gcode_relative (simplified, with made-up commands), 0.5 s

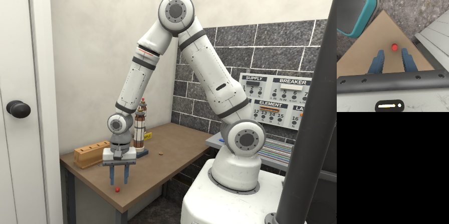R 431 134 45, 0 0 -100, 74 67 0, 36. Base. Camera 42 585 450, 42 -88 -23, -89 -45 9

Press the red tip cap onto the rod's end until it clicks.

G91 G1 X2.4 Y4.8 Z-19.9 A-0.2 B0.5 C-0.1 S30.4
